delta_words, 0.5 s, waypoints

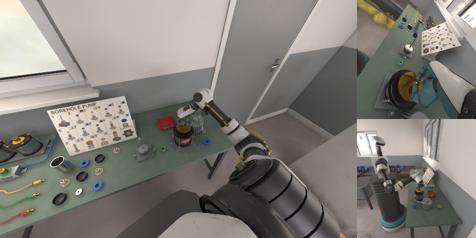R 34 546 487, 1 100 0, -100 1 -7, 6, tips 18 32 107, 18 62 108, 6 43 64, -9 41 57, -22 40 52. Base. Head -35 45. Camera 716, 0 71 70, 100 0 0

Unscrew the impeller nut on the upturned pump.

R right 3 near 2 cw 53 open 3t500497499i500502500m500500509r499499507l501499505 B500500500
